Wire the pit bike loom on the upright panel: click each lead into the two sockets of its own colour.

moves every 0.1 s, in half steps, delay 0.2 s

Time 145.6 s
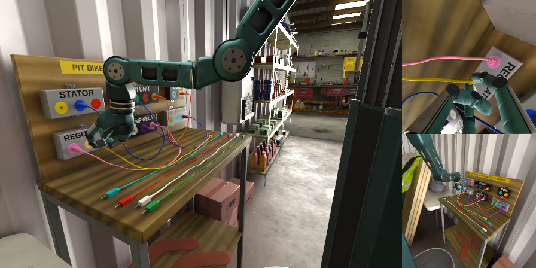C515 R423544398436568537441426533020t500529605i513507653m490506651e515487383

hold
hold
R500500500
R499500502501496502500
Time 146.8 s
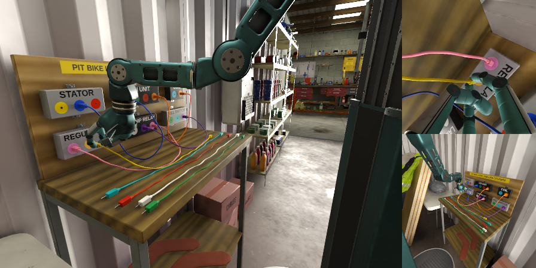C515 R421543399431566530439425526020t500529605i513507653m490506651e515487385

R486500508
R482500509
R477500513
R475502514
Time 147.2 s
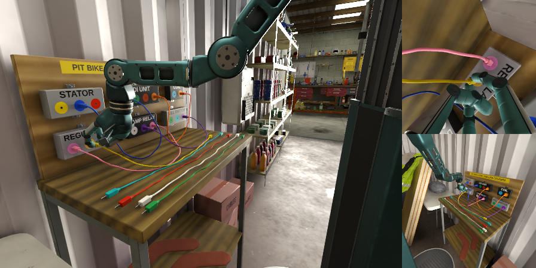C515 R418544401431566530439425526020t500529605i513507652m490506651e512485385

R473500514
R477502513
hold
R482500509t500501502
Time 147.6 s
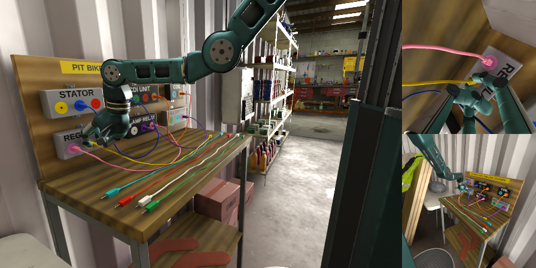C515 R417544402432567530439426526020t500529605i513508652m490506650e509482386

R491500505t500501500
R494498502t500500499
hold
hold
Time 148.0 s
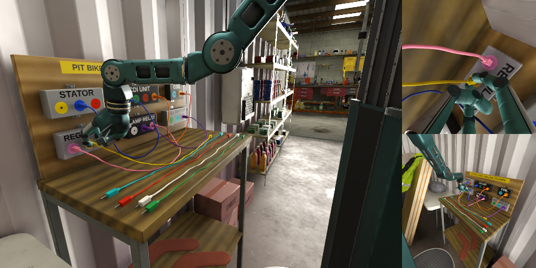C515 R417544402431566530439425526020t500530605i513507652m490506650e510483386

Rt500500501
hold
Rt500500502i508505500m491505499
Ri509505499
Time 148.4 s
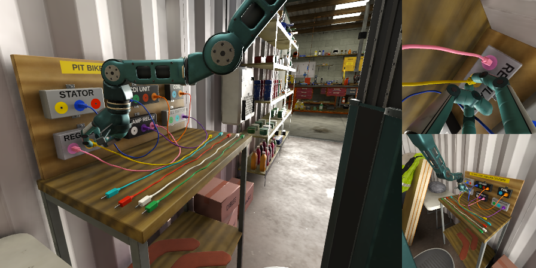C515 R417544402431566530439425526020t500529605i513507652m490506650e510483386

Rm491505499
Ri506504500m490506500
Rt500500498i500500501m496502502
Ri498499501m499500503
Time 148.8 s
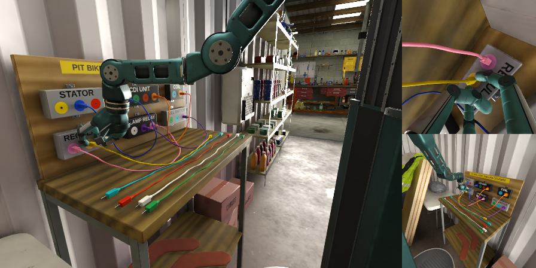C515 R415544402431566530439425526034t500529607i521512651m481511649e510483386

Ri497498501m502499503
hold
Rt500500501m502499501
hold
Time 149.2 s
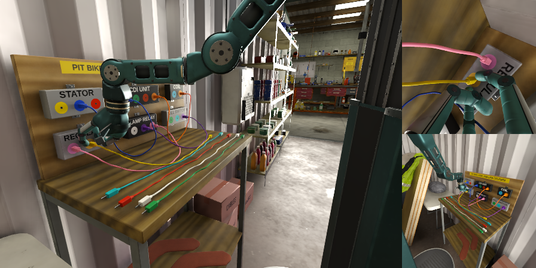C515 R416543402431566530439425526033t500529605i519511652m480512652e510483386

Rt500500501
Rt500500501
hold
R507494496
R521482487
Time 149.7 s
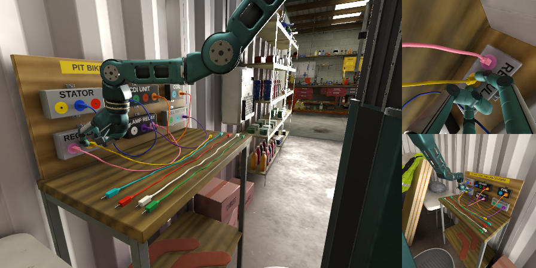C515 R416544402431566530439425526032t500529606i519511652m481511652e510483386

R543476475
R568478461500502500500
R590486451500506500500
R604494442500510500500
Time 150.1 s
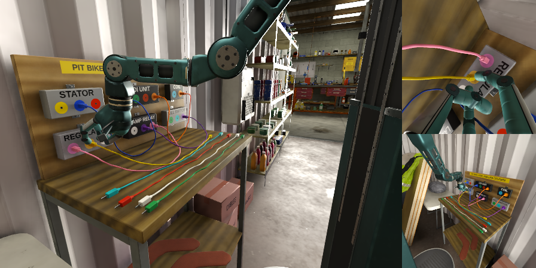C515 R422540399431566530439425527032t500529606i519511652m481511652e519489384

R613500446500512500500
R617504457500514500500
R620506481500518500500
R619508513500522500500
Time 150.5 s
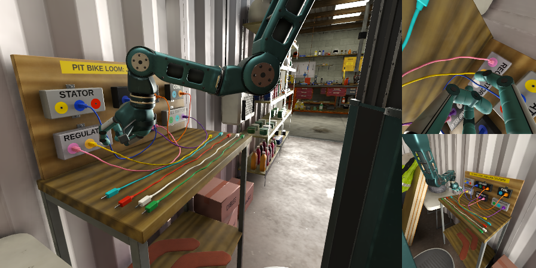C515 R444539387434566534441425531032t500529606i519511652m481511652e539498380

R611510544500524500500
R601512568500526500500
R593514583500526500500
R587514591502526499500
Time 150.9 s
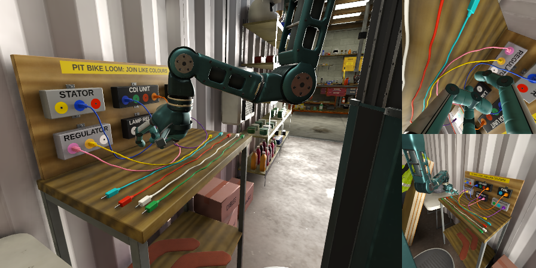C515 R468540391440566544447425540032t500529606i519511652m481511652e560501382

R580512595502528499500
R577512598500528500500
R576512601500528500500
R574512601502528499500
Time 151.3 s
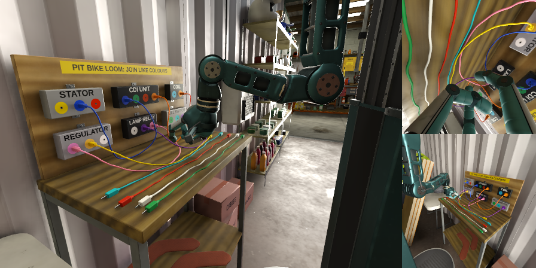C515 R486543410449566555455425549032t500529606i519511652m481511652e574501382

R570510602502530499500
R570510604500530500500
R568512605500528500500
R567512607502526499500
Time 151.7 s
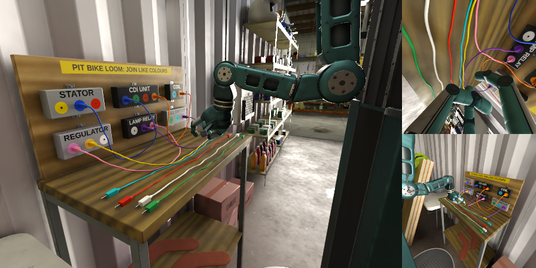C515 R503545431461567564466425557032t500529606i519511652m481511652e578500375

R561512609502526499500
R556516613501524498500
R545520618501522498500
R536526623500522500500
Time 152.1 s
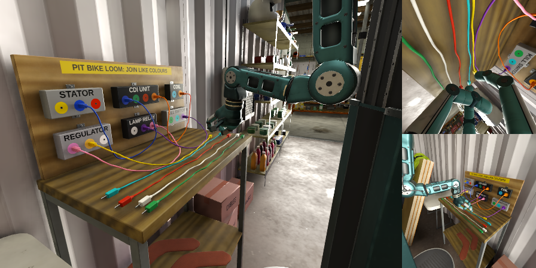C515 R517548453474567570478425563032t500529606i519511652m481511652e570501374

R516528618500518500500
R494526608500514500500
R472520588499510498500
R454514562
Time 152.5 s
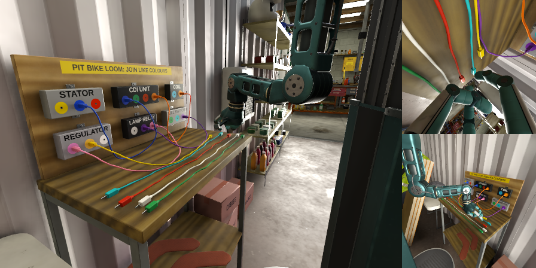C515 R524553477484567573486425565032t500529606i519511652m481511652e560501390

R451510538
R459506523
R475502514
R489500505
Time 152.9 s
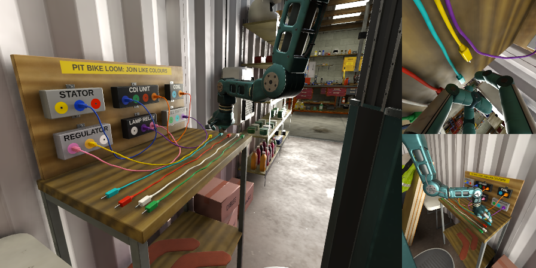C515 R516557489487567573488426566032t500529606i519511652m481511652e553499402

hold
hold
hold
R498508499500498500500
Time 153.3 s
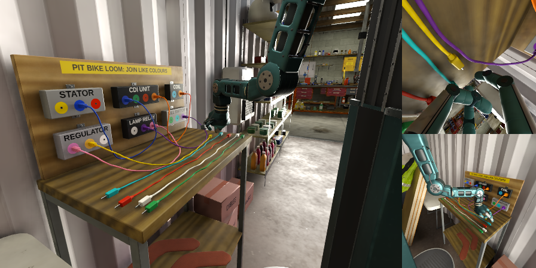C515 R514557490486567573488426566032t500529606i519511652m481511652e552498403

R497518497
R495522491501498502500
R494518487
R492514481
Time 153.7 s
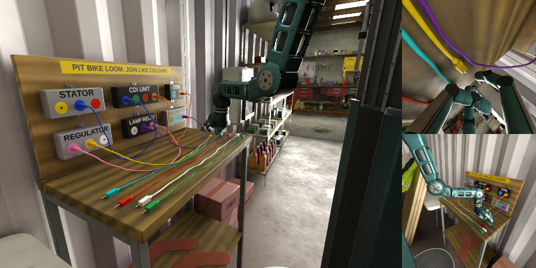C515 R513560490485567573487426566032t500529606i519511652m481511652e552498402

R491508478
R492504473
R492502471
R491502469
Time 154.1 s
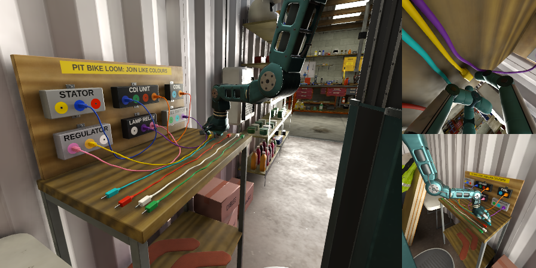C515 R512562485485567573488425565032t500529606i519511652m481511652e553499400

R491500469
R490500472
R492500473
R494500479
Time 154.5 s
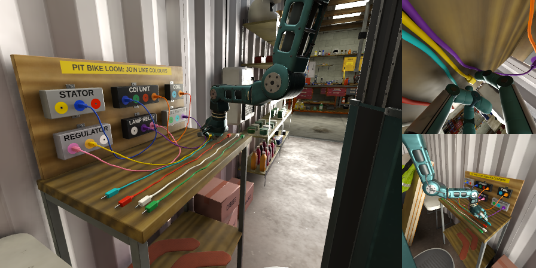C515 R510562479485567573488426566032t500529606i519511652m481511652e554500396

R494500487
R496500493
hold
hold
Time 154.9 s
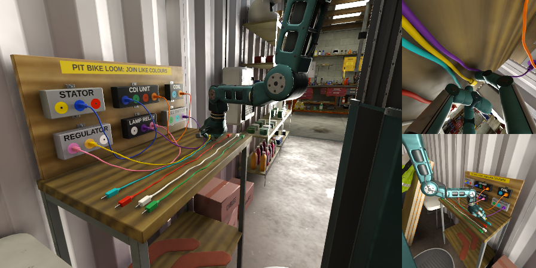C515 R508562476485567573488425565032t500529606i519511652m481511652e555500394

hold
Ri486492496m513492497
Ri485491495m515491494
Ri485491494m516491493
R500502500499500498500i484491492m519489488
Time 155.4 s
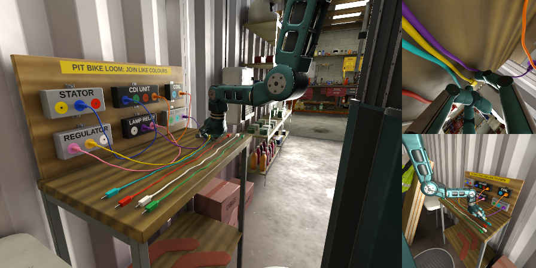C515 R508562476485566573488425565025t500529606i513508651m485509652e555500394

Ri483490490
Ri484491490
R502504499
Rt500500499
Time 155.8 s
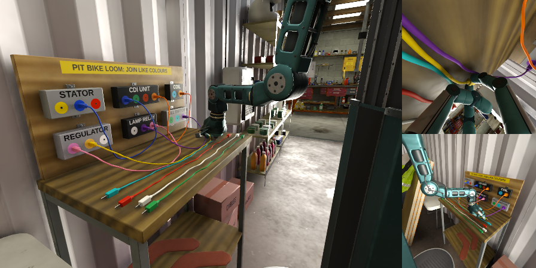C515 R508561476485566573487425565021t500529606i510506650m487508652e555500394

hold
hold
hold
R512492484
R519482465
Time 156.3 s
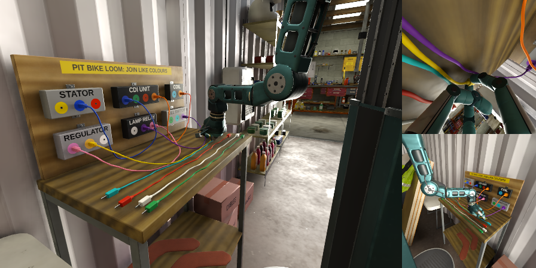C515 R508561476485566573487425565021t500529605i510506650m487508652e555500394

R520476440500498500500
R515478416500494500500
R493474400500490500500
R467468395500484500500
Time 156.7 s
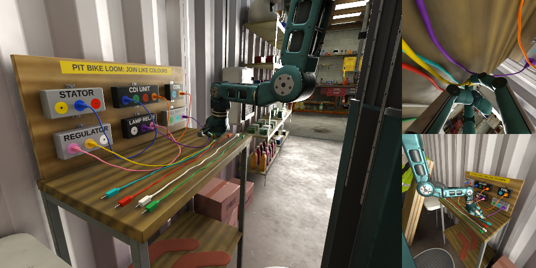C515 R511558467485567573486426566020t500529605i509505650m487508652e562501385

R445464397500480500500
R436462402500480500500
R429460406500478500500
R423460410500476500500
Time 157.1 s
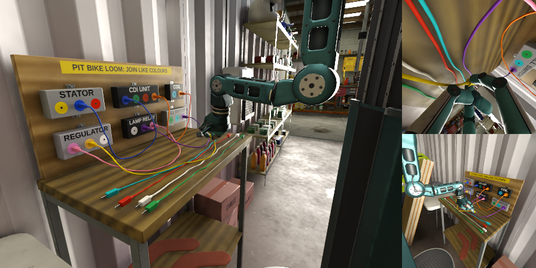C515 R503551446477567571479426563020t500529605i509505650m487508652e568501380

R418460414500474500500
R414460415500472500500
R413458417498472501500
R413458417498472501500
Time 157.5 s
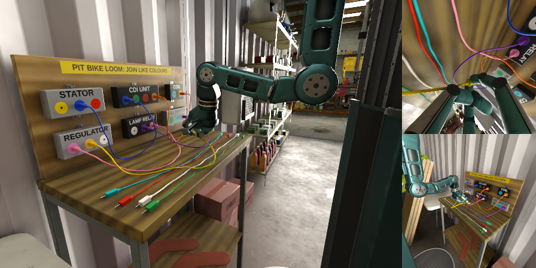C515 R487543427465567566468425559020t500529605i509505649m486508652e563501383

R414458419498474501500
R414460419500474500500
R414460421500472500500
R414458421499472502500
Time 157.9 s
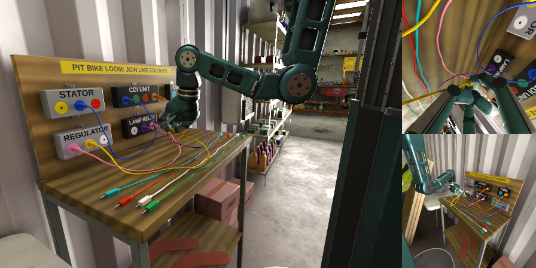C515 R468534410453567558458426552020t500529605i509505649m486508652e549500383

R413456424497474505500
R412456428499476504500
R407456432499476504500
R405456438501478502500
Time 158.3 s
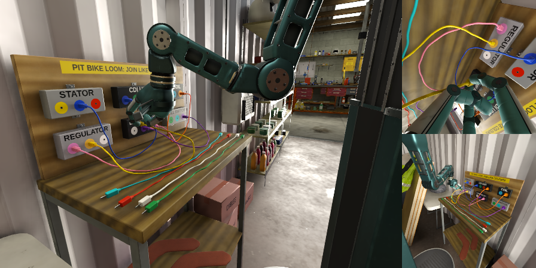C515 R450525394442566548450425543020t500529605i509505649m486508652e534496380

R402458452501482496500
R405464468500486494500
R417474487499490496500
R432486503499494498500
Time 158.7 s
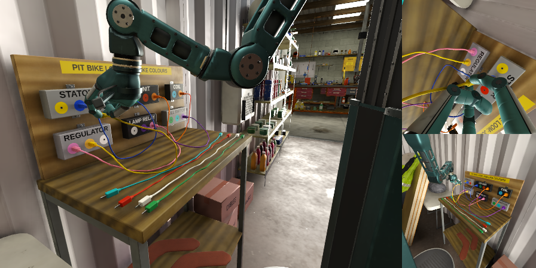C515 R429517383436566540444425535020t500529605i509505649m486508652e515486375

R451494512
R469498513
R486500510
hold
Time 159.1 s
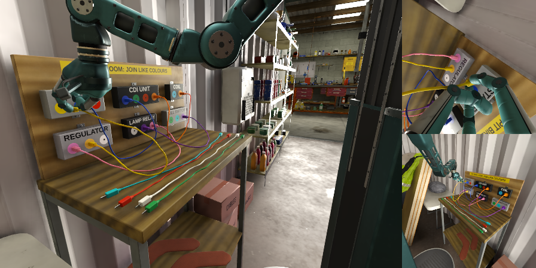C515 R416514383436567537441426533020t500529605i509505649m486508652e505479376

R500500500
hold
hold
R492498502501500502500
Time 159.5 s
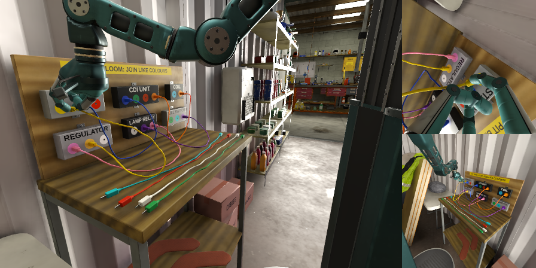C515 R415514384436567537442426533020t500529605i509505649m486508652e505478376

R487498506501500504500
R485498506501500504500
R489500505
R491500505
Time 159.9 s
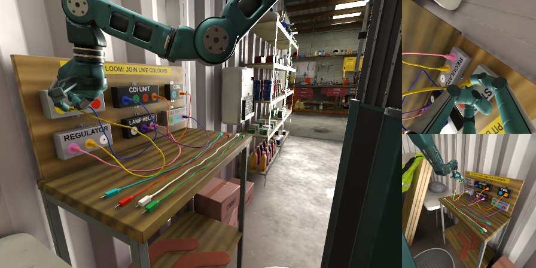C515 R413514385435566538443425533020t500529605i509505649m486508652e504478376

R489500505
R486500508
R484500509
R479500513
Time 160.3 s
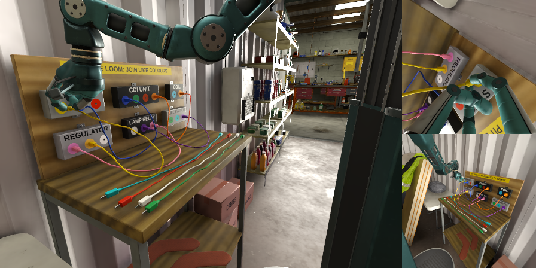C515 R411514386435566538443425533020t500529605i509505649m486508652e502476377

R473504514
R473506514
R471504515
R474506512t500500499
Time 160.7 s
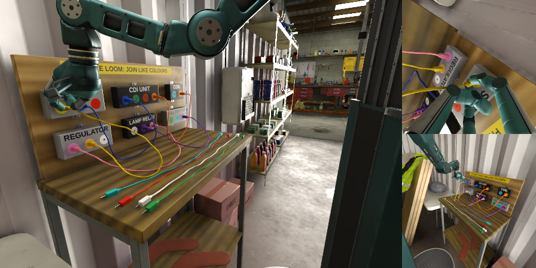C515 R409514387435566538443425533020t500529605i508505649m486508651e500473378

hold
R485502506
R493502504
R495502504t500500501
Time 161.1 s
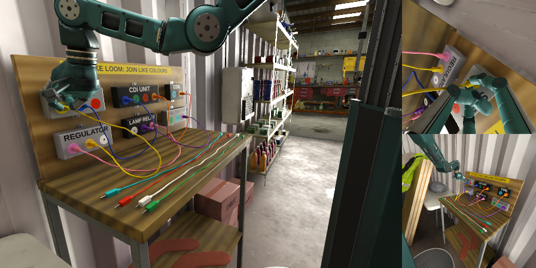C515 R408514388435566538443425533020t500529604i508505648m486508651e499473378

hold
R493502504
hold
Rt500500501i502501498m500500498
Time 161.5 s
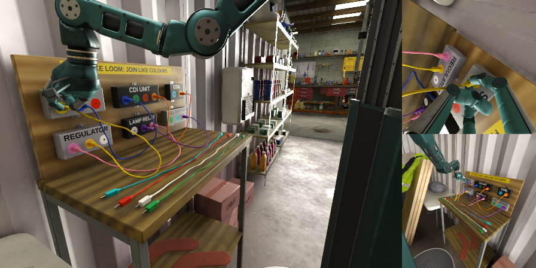C515 R408514388435566538443425533020t500529605i508505649m486508651e500474378

Rt500500499i509505499m493504500
Ri509505499m490505500
Ri509505498m490506500
Ri507504502m498501501
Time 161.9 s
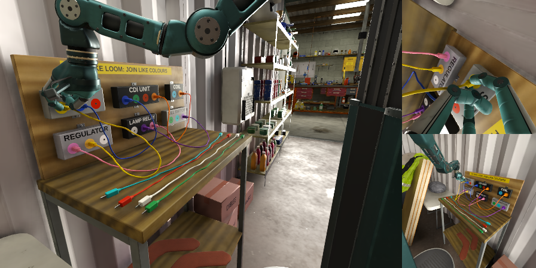C515 R407514388435565538443424533025t500529605i513507647m483510651e500473378

Rt500500501i502501503m503498502
Rm509495501
Rt500500502i498499502m509495501
Ri498499501m504498500
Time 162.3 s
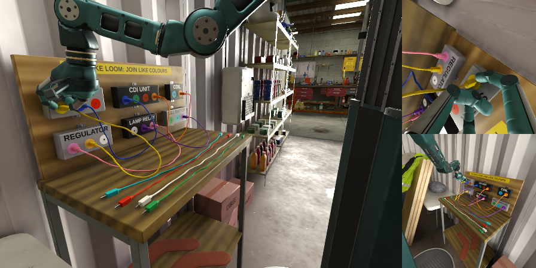C515 R407514388435566538443424533034t500529605i520512649m480512652e500473378

Ri498499502m499500500
Rm497501499
Rm496502499
hold
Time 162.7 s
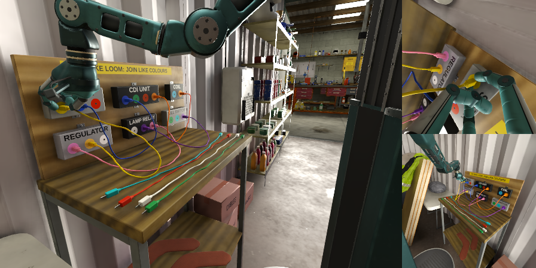C515 R407514388435566538443425533029t500529607i518510652m484509652e500473378

R502498499m500500501
R515488495
R535478490
R564478485501502502500
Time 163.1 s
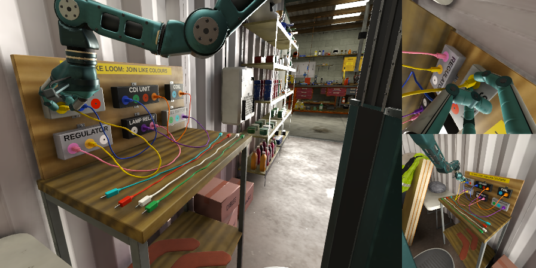C515 R408513388434566538443424533030t500529607i517510652m482510653e501474377

R588484489499504504500
R604506513498510509500
R608528541497514511500
R605544565498518507500
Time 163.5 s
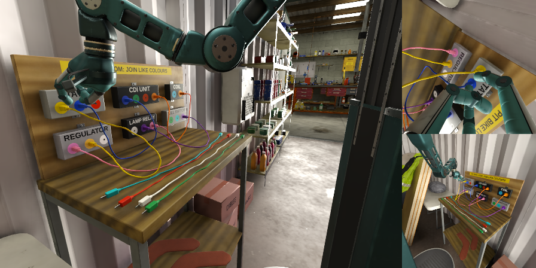C515 R424510386433564539447423535029t500529607i517510652m483510653e514486377

R595546576500520500500
R589548582501522496500
R585548583500524494500
R582546586500526492500
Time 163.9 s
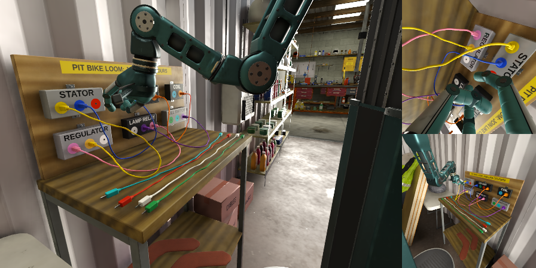C515 R445520401438563547453422542029t500529607i517510652m483510653e533496382

R580544589501526489500
R581544591500526492500
R582542593501526496500
R582540593500528500500
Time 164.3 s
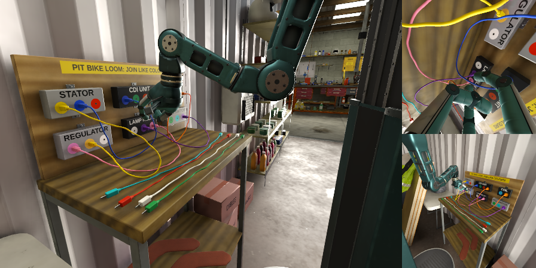C515 R463529419451566557457425551029t500529607i517510652m483510653e545500386

R581538591500528500500
R581536591500528500500
R582536593502526499500
R582536593502526499500
